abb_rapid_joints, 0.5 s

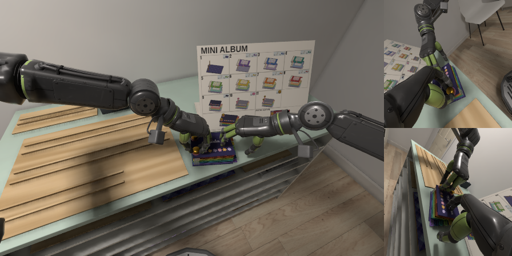R joints 76 56 -81 109 111 -44 -39, 439 -98 850, 7 26 -96, 18 95 26, 67, tips 15 6 124, 23 88 125, 6 88 125, -10 40 66, -21 39 59. L joints 112 38 -118 115 106 -31 -7, 406 26 865, 0 -6 -100, -26 96 -5, 14, tips 15 -32 124, 24 -61 125, 6 -61 124, -10 -42 57, -22 -42 51. Torso joints 300. Base. Head 6 46. Camera 99 8 1270, 70 7 -72, 10 -100 0
T_ROB_R: MoveAbsJ [75.9,55.8,-81.1,109.1,110.6,-44.3,-39.2], vmax, fine, tool0;
T_ROB_R: g_MoveTo 66.9;
T_ROB_R: Set_thumb [15.2,5.8,124.4];
T_ROB_R: Set_index [23.3,87.8,124.9];
T_ROB_R: Set_middle [6.3,87.5,124.9];
T_ROB_R: Set_ring [-9.7,40.1,65.7];
T_ROB_R: Set_little [-21.1,38.8,59.5];
T_ROB_L: MoveAbsJ [112.2,37.5,-117.9,115.0,106.0,-30.5,-6.7], vmax, fine, tool0;
T_ROB_L: g_MoveTo 13.8;
T_ROB_L: Set_thumb [14.9,-32.1,124.0];
T_ROB_L: Set_index [23.5,-61.1,125.0];
T_ROB_L: Set_middle [5.9,-60.7,124.4];
T_ROB_L: Set_ring [-10.2,-41.6,56.6];
T_ROB_L: Set_little [-21.8,-42.0,51.2];
Set_torso [299.6];
Set_base [0.0,0.0,0.0];
Set_head [5.7,45.7];

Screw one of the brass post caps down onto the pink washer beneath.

T_ROB_R: MoveAbsJ [76.2,54.6,-83.0,108.3,108.4,-45.8,-37.4], vmax, fine, tool0;
T_ROB_R: g_MoveTo 64.1;
T_ROB_R: Set_thumb [15.2,5.8,124.5];
T_ROB_R: Set_index [23.3,87.9,124.9];
T_ROB_R: Set_middle [6.2,82.3,128.2];
T_ROB_R: Set_ring [-9.8,40.3,65.5];
T_ROB_R: Set_little [-20.8,38.8,59.5];
T_ROB_L: MoveAbsJ [95.1,31.4,-97.6,92.9,131.8,-66.1,-68.5], vmax, fine, tool0;
T_ROB_L: g_MoveTo 0.0;
T_ROB_L: Set_thumb [15.0,-51.7,116.8];
T_ROB_L: Set_index [22.5,-51.8,122.1];
T_ROB_L: Set_middle [5.8,-53.4,121.2];
T_ROB_L: Set_ring [-10.1,-43.0,55.9];
T_ROB_L: Set_little [-21.4,-42.1,50.9];
Set_torso [298.4];
Set_base [0.0,-0.1,0.0];
